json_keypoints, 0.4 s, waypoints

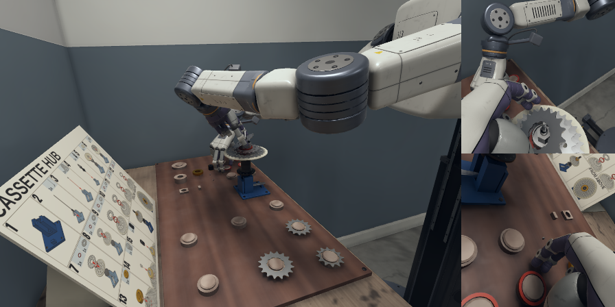R 630 -150 849, 0 1 -100, 42 91 1, 54, tips 15 12 124, 24 81 126, 7 82 126, -10 40 66, -22 39 60. L 545 14 1008, -54 -3 -84, -13 99 5, 89, tips 15 5 125, 24 -99 125, 7 -99 125, -10 -40 66, -21 -39 60. Base. Camera 488 693 1210, 13 -93 -34, -99 -13 -5
{"right": {"points": [629.4, -151.8, 968.7, 614.4, -183.9, 848.2, 645.4, -116.5, 849.3], "thumb": [14.5, 12.3, 124.5], "index": [24.1, 81.2, 125.7], "middle": [6.7, 81.8, 125.6], "ring": [-9.9, 40.1, 66.1], "little": [-21.6, 39.0, 59.6]}, "left": {"points": [609.4, 17.5, 1108.8, 537.9, 68.3, 1010.4, 551.9, -39.8, 1005.0], "thumb": [14.8, 5.2, 124.5], "index": [23.7, -98.6, 125.1], "middle": [6.6, -99.0, 125.0], "ring": [-10.1, -39.8, 66.0], "little": [-21.3, -38.8, 59.7]}, "base": [0.0, 0.0, 0.000]}

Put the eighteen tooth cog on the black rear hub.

{"right": {"points": [629.2, -151.7, 968.8, 614.1, -184.1, 848.3, 645.5, -115.9, 849.4], "thumb": [14.5, 12.6, 124.5], "middle": [6.7, 82.5, 125.6], "ring": [-9.9, 40.1, 66.2], "little": [-21.3, 39.0, 59.6]}, "left": {"points": [609.7, 16.8, 1107.0, 541.5, 63.3, 1006.7, 550.0, -35.5, 1004.2], "thumb": [14.8, 1.2, 124.5], "index": [23.7, -92.6, 125.1], "middle": [6.6, -93.0, 125.0], "ring": [-10.2, -39.7, 66.0], "little": [-21.8, -39.6, 58.9]}, "base": [0.0, -0.1, 0.000]}
